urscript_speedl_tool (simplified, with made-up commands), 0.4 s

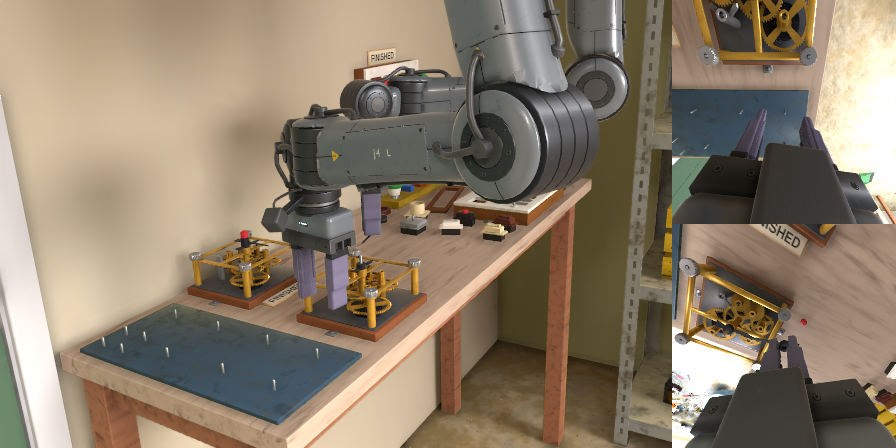R 41 344 1084, 0 100 0, -6 0 100, 14. L -41 366 858, 0 100 0, 71 0 -70, 50. Base. Camera 455, -2 30 95, 100 6 0

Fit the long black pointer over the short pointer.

right: speedl(in_tool([0.046, -0.116, -0.017, 0.00, -0.01, -1.86]), a=5)
right: rq_move(255)
left: speedl(in_tool([0.000, 0.000, 0.000, 0.00, 0.00, 0.00]), a=5)
left: rq_move(121)
set_base([0.000, 0.000, 0.000])
